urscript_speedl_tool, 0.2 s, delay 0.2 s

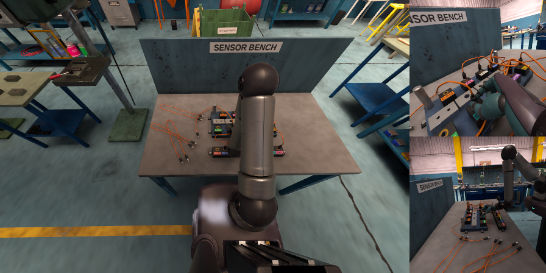R 172 679 512, -30 62 72, 85 -17 50, 0, tips 19 38 124, 15 60 126, 6 45 63, -10 43 56, -22 41 51. Base. Head 0 57. Camera 763, 0 84 54, 100 0 0

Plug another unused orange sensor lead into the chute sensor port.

speedl(in_tool([0.006, 0.000, -0.008, 0.12, 0.01, 0.15]), a=5)
rq_move(255)
set_thumb([0.000, 0.000, 0.000])
set_index([0.000, 0.000, 0.000])
set_middle([0.000, 0.000, 0.000])
set_ring([0.000, 0.000, 0.000])
set_little([0.000, 0.000, 0.000])
set_base([0.000, 0.000, 0.00])
set_head([0.00, 0.00])
